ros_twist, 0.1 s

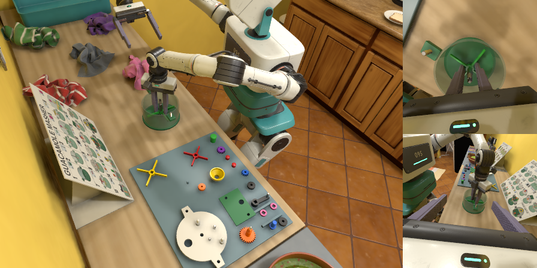R 464 -215 242, -16 89 -43, 98 17 0, 128. L 472 0 40, 0 0 -100, 82 -58 0, 29. Base. Camera 696 851 893, -29 -59 -75, -92 39 6

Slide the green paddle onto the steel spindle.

right_twist: {linear: {x: 0.000, y: 0.000, z: 0.000}, angular: {x: 0.00, y: 0.00, z: 0.00}}
right_gripper: {position: 0.128}
left_twist: {linear: {x: 0.000, y: 0.000, z: 0.000}, angular: {x: 0.00, y: 0.00, z: 0.00}}
left_gripper: {position: 0.042}
cmd_vel: {linear: {x: 0.000, y: 0.000}, angular: {z: 0.00}}
